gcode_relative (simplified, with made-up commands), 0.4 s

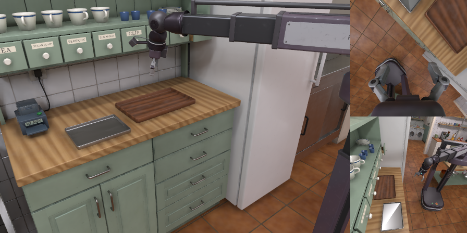R 552 -588 337, 6 -24 -97, -50 -85 18, 70. Camera 870 401 672, -34 -82 -46, -92 38 -1

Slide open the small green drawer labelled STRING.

G91 G1 X-77.6 Y-59.4 Z2.9 A-2.8 B-3.0 C-6.9 S69.8
